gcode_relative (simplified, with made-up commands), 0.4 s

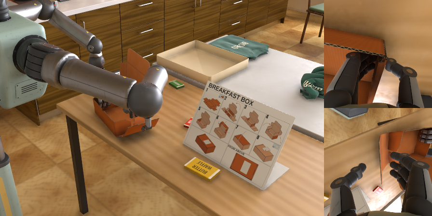R 443 -240 151, 12 48 -87, 20 85 49, 53, tips 0 -36 145, 23 35 146, 0 35 147, -23 35 146. L 517 145 36, -1 -6 -100, 11 99 -6, 3, tips 0 13 141, 23 -5 147, 0 -8 146, -23 -11 144. Base. Camera -434 -1274 1011, 60 62 -51, 72 -70 0

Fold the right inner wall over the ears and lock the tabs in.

T1 G91 G1 X-8.5 Y-22.1 Z-3.3 A0.0 B0.0 C0.0 S53.4
T2 G91 G1 X0.0 Y0.0 Z0.0 A0.0 B0.0 C0.0 S0.0
